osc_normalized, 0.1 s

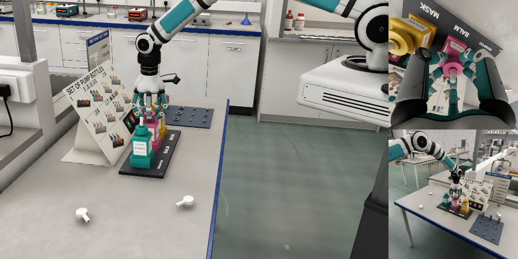R 693 209 144, 0 0 -100, -12 99 0, 48, tips 0 -32 146, 30 -9 147, 18 26 147, -18 26 146, -31 -10 147. Base. Camera -166 1035 633, 56 -71 -42, -77 -63 4

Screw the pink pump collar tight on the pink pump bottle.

[0.000, 0.000, 0.000, -0.008, -0.010, 0.308, 0.40, 0.000, 0.000, 0.000, 0.000, 0.000, 0.000, 0.000, 0.000, 0.000, 0.000, 0.000, 0.000, 0.000, 0.000, 0.000, 0.000, 0.000, 0.000]
